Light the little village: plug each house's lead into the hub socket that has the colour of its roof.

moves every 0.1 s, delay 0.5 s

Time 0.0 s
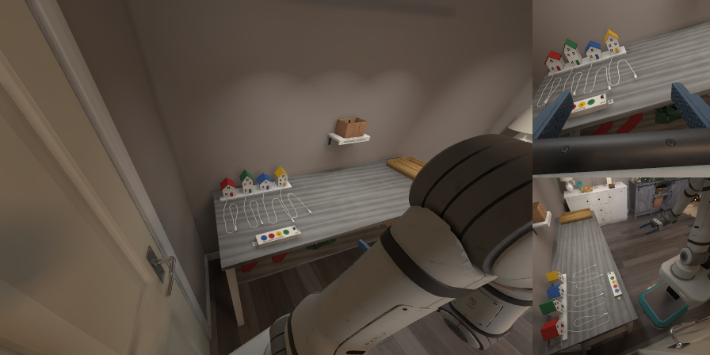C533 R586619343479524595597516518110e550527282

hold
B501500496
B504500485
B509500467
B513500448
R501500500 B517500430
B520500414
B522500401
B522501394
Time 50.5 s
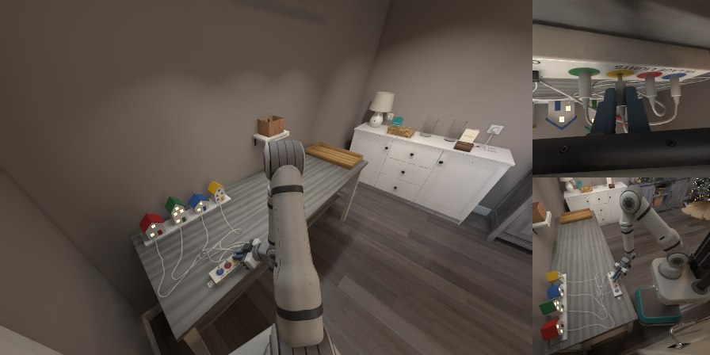C533 R465681370423557528466500406011e511555353

hold
R500505500
R500502500
R500501500
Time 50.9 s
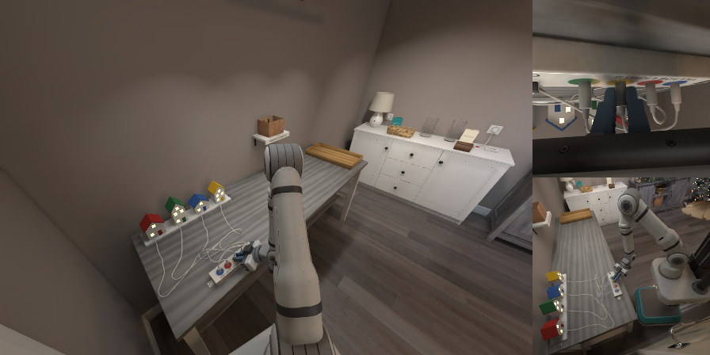C533 R465683370422555528466501406011e511558356

R500500500499500498510
hold
hold
hold
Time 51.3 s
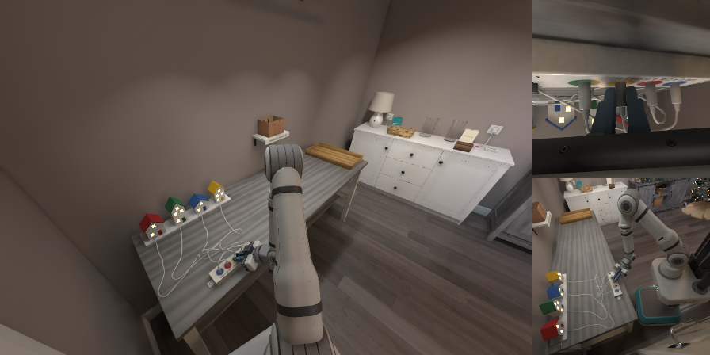C533 R465683370422556528467500406011e511557355

R500498500
R504493498497500499500
R508486497494500497500
R511480496492499494500
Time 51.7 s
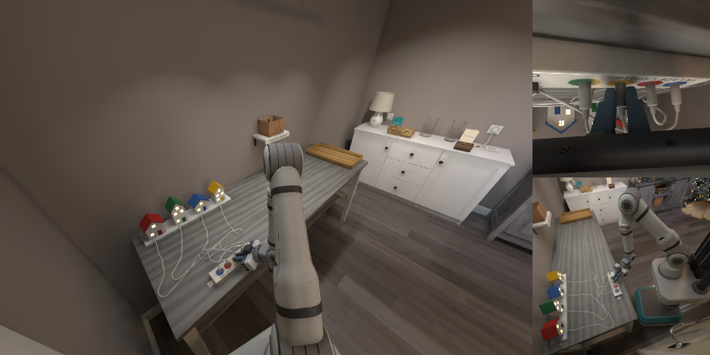C533 R465683370423558527467500406017e510556354

R511477496491498491500
R511474497492498488500
R510472498494498486540
R509470498498499485540
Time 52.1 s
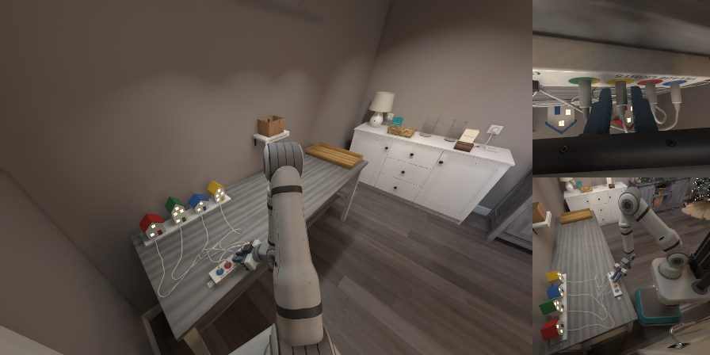C533 R466681369424559526466498406021e512552351

R507469499501500486540
R505473498503501490540
R504480499504501495538
R502489499502501498500
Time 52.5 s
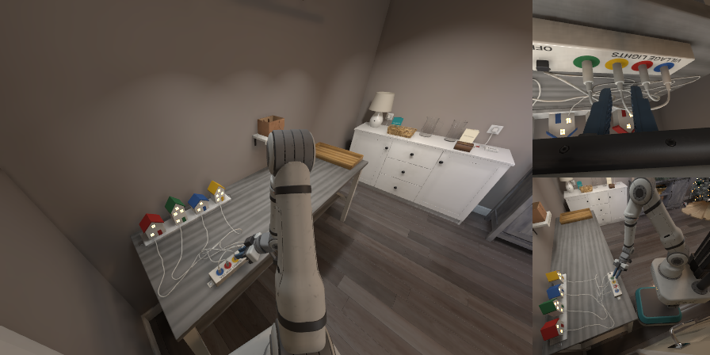C533 R470671368432571517468491406021e512538333

hold
hold
hold
hold
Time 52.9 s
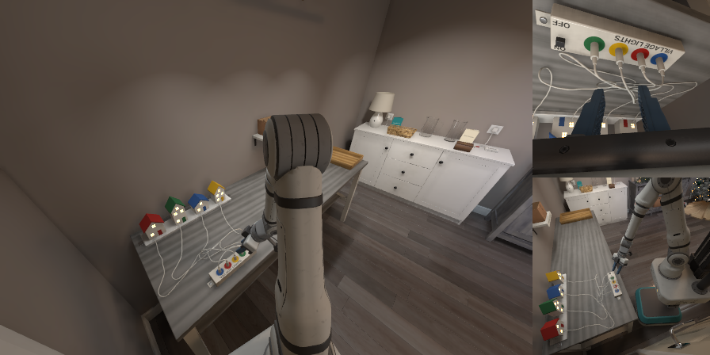C533 R473660367445582518467498406045e511528315

hold
hold
hold
hold
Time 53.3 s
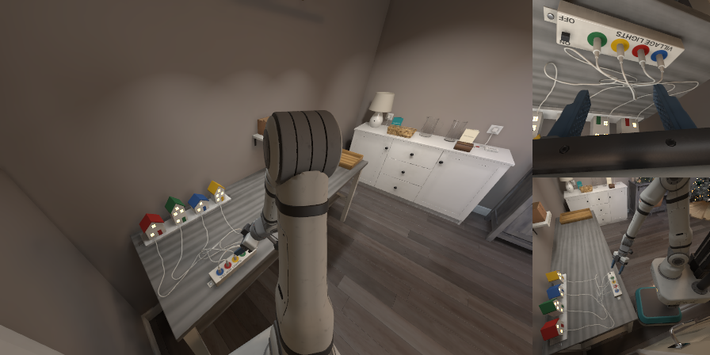C533 R473658367446582519466500406070e511528313

hold
hold
hold
hold
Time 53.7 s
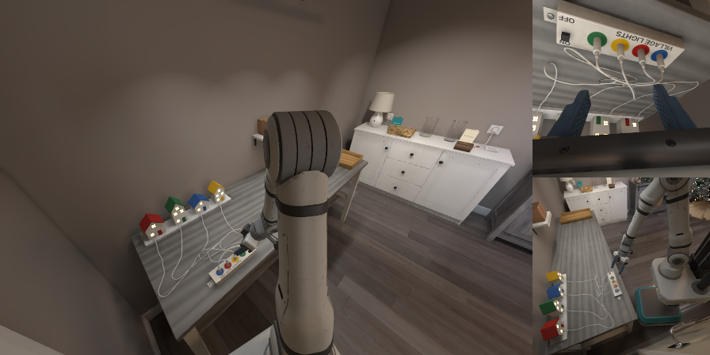C533 R473658367446582519466500406070e511528313

hold
hold
hold
hold
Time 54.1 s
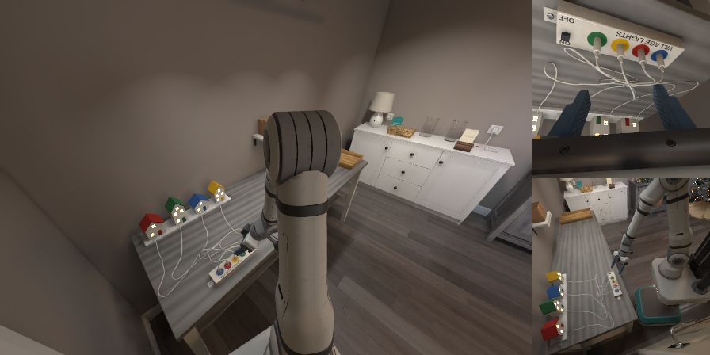C533 R473658367446582519466500406070e511528313

done
